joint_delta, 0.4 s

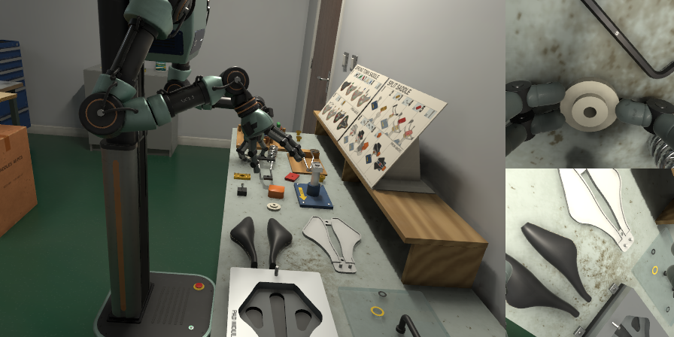R joints -28 26 143 7 -81 53, 379 -301 208, 55 -11 -83, 68 -51 52, 126, tips 0 -75 146, 12 74 147, -12 74 147. L joints -15 2 104 2 -89 -149, 334 250 -5, 0 0 -100, 86 51 1, 36, tips 0 28 129, 12 -26 130, -12 -26 130. Torso joints 858. Base. Camera 280 -1225 557, 4 93 -38, 100 -1 9

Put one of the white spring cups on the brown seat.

Ri500500500m500500500 L500508549505457504485t500497499i500503500m500503500 B500500500
